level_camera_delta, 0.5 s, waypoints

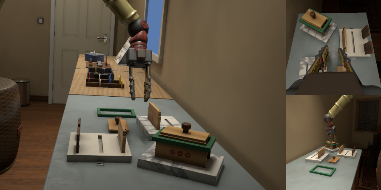R 12 260 1210, 10 84 -54, -98 -1 -19, 36. Camera 439, 2 21 98, 100 -8 0

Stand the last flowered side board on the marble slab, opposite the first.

R450533394499504500500
